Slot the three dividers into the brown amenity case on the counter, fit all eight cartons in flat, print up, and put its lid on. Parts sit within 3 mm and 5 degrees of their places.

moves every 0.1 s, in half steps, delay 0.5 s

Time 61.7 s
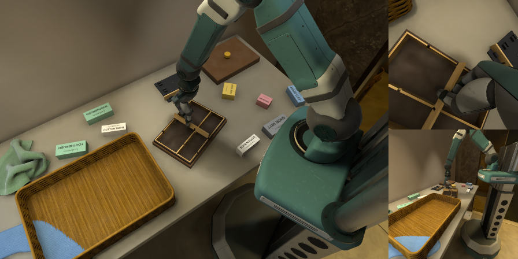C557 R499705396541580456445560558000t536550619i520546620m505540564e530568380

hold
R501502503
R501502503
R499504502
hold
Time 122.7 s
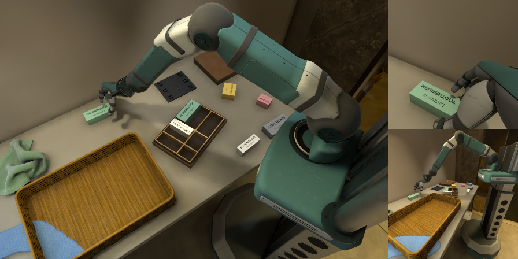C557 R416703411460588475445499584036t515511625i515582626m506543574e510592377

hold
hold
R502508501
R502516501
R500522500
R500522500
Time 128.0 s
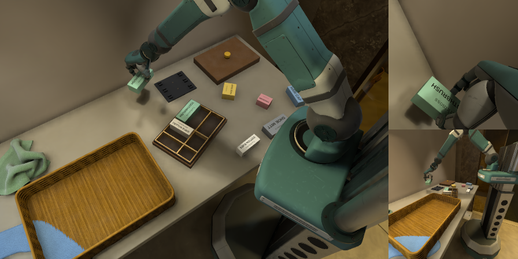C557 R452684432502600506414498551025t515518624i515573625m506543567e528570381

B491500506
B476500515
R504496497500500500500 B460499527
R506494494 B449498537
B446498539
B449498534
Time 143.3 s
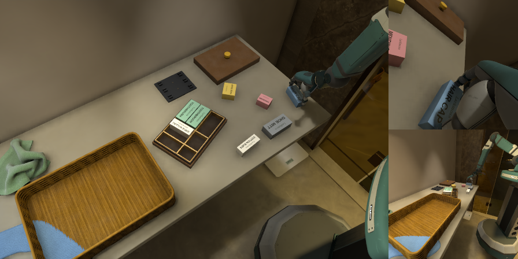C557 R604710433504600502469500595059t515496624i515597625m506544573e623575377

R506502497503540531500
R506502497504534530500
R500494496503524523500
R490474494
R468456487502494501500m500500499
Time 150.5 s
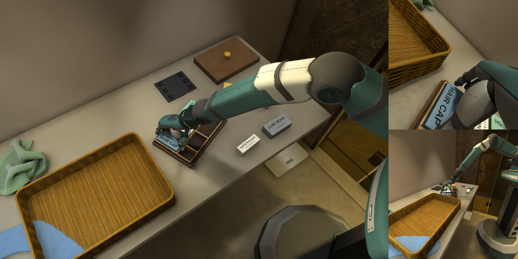C557 R479707377491599488418500558069t515488623i515601625m506544574e568595344

R634502495514490492500t500512500i500489500
R635504496514490492500t500505500i500495500
R635506496513490489500t500504500i500497500
R635508496513492489500t500503500i500499500
R631506495512494491500
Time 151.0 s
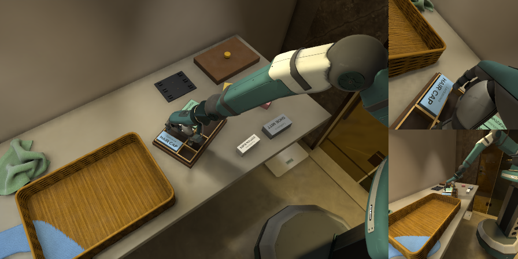C557 R491701377493599492416498555049t515502624i515589625m506544574e574583344

R617506497512494491500i500497500
R597506499509496491500t500507499i501491499m500500498
R571508501506498494500t500501500i500501500m499500500
R547510501503500495500i500503500m500500501
R524506502m500500501
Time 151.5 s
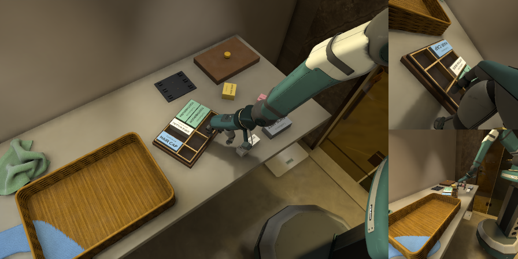C557 R526702376500600504412498547032t515513624i515578625m506544574e585570345

R508502502
hold
hold
R501510498
R499518497500498500500
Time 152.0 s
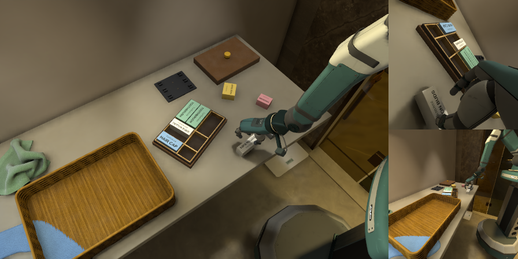C557 R549704376505599512411499545028t515517624i515576625m506543574e591566347

R497522496
R498522499
R500520500
R500516500
R500510500
hold
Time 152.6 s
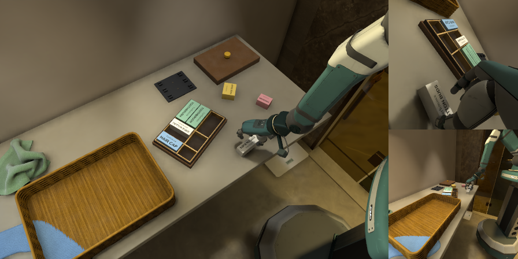C557 R550706376506599512410500544030t515516624i515578625m506544574e591567348

hold
R500500500
hold
hold
Rt500513500i500488500
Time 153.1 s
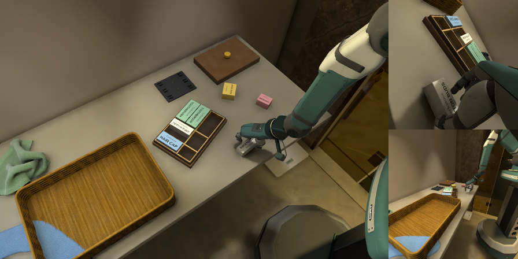C557 R550710375506599512410500544030t515516624i515578625m506544574e588571350

hold
Ri500489500
Rt500502499i500498499
Rt501503499i501497499m500500497
hold
Rt501507499i501494499m500500497
Rm500500497
R502500501494510503500m500500497
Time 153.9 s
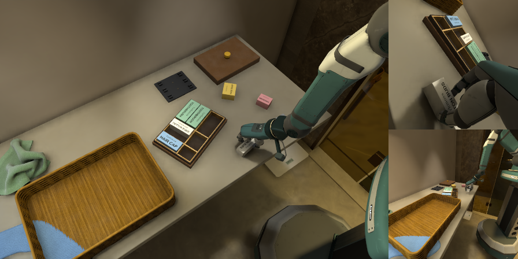C557 R550710375506599512410500544017t515525625i515570626m506543574e588571350

R503500504482530511500i500494499m500500497
R503500506473546519500
R503500506471554523500m500501498
R507500504474554527500
R508502502476552530500
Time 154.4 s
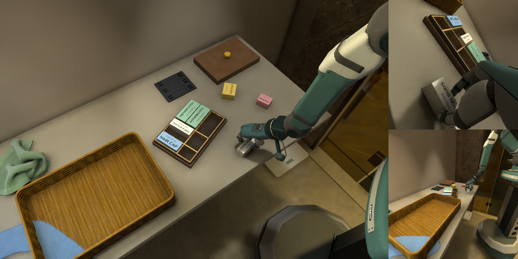C557 R550711375506599512411500545017t515525625i516570625m506544570e588571350

R508502502478550531500
R508504502480546532500
R508502502484540532500
R506504501487534532500
R504502500491524525500
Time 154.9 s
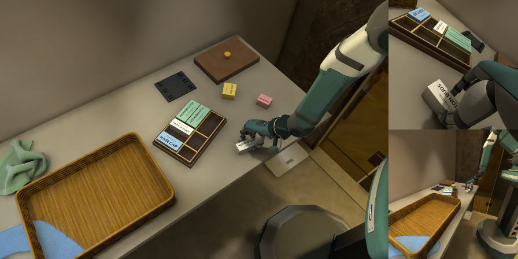C557 R550710376487599490437499577017t515525625i515569625m506544567e588572352

hold
R502500501500502504500
hold
R500502500500500500500
Rt500503500i500497500
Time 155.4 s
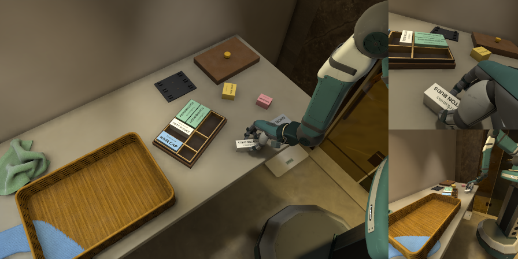C557 R550711376455588485469500595016t515526624i515569625m506545567e587577356

R500500500t499500500i500499500
Rt500498500i500502500
Rt500495500i500504500
Rt500492500i500507500m500500502
Ri500505500m500499504
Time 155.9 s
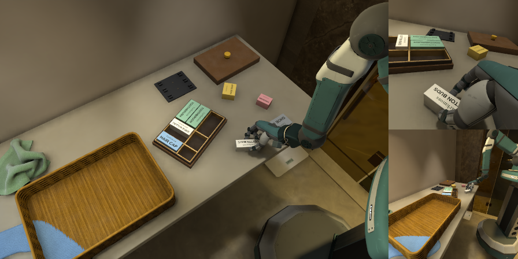C557 R550711376452587486472500596016t515526624i515569625m506545567e586579357

Rt500496500m500499505
Rm500499505
hold
Rm500500502
Rm500500501
hold
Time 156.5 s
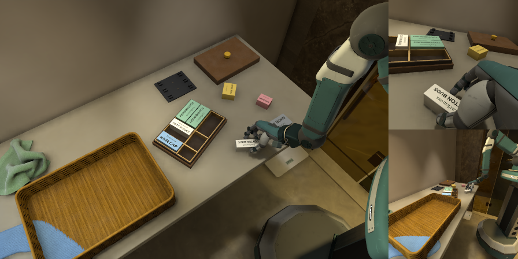C557 R550711376452587486472500596026t515519625i515576625m506544568e586579357

Rm500500501
R500486500t500489500i500511500
R500462500503496499500t500477500i500523500
R498452499513482489500t501474499i501525499
R495462497530460475500t501479498i501517499
R491476495545442465500t500489498i500509498
R491486495552434460500
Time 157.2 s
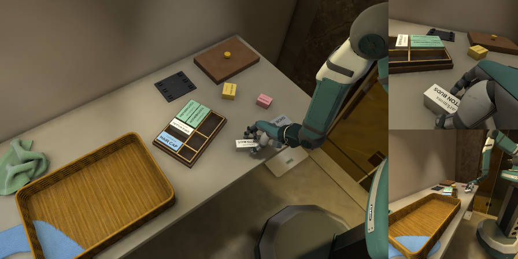C557 R550711376452587486472500596027t515517625i515576625m506543574e586579357

R492490493554432461500i500502499
R493494492555430460500
R493498492555430460500
R493502492554432461500
R496508491551438467500
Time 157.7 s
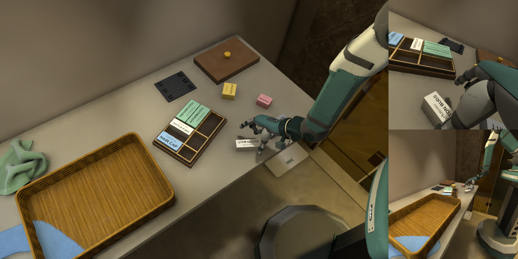C557 R550703376468595494448488585070t516489623i515603624m506543574e591569352

R498512492543446472500
R498514495533460477500
R500514496524472486500
R499512497514484492500
hold
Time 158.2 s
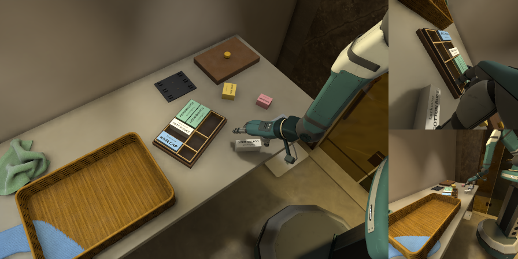C557 R550701376496595532406486529072t515487623i515605624m506543574e590567347

hold
hold
hold
hold
hold
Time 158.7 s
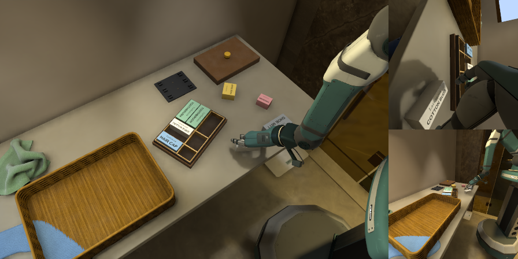C557 R549704375497583556400500494072t515487623i515605623m506543574e586570347

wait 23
R502508501
R502516501
R500522500
R500522500
R500520500
R500516500
R500510500
